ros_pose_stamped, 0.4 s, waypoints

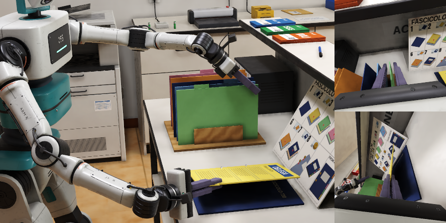R 662 -277 75, 65 75 -13, 5 -22 -97, 4. L 773 225 202, 70 19 -69, 26 -97 0, 24. Base. Camera 745 -1694 786, -14 93 -33, 99 14 -4
right_pose: {position: {x: 0.6621, y: -0.2771, z: 0.0752}, orientation: {x: -0.727, y: 0.197, z: -0.288, w: 0.591}}
right_gripper: {position: 0.0037}
left_pose: {position: {x: 0.7734, y: 0.2253, z: 0.2024}, orientation: {x: -0.912, y: -0.120, z: -0.389, w: 0.052}}
left_gripper: {position: 0.0236}
base: {forward: 0.0000, left: 0.0000, turn_left: 0.000}

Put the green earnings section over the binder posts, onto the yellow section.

right_pose: {position: {x: 0.6618, y: -0.2768, z: 0.0762}, orientation: {x: -0.724, y: 0.196, z: -0.289, w: 0.594}}
right_gripper: {position: 0.0002}
left_gripper: {position: 0.0000}
base: {forward: -0.0001, left: 0.0000, turn_left: 0.000}
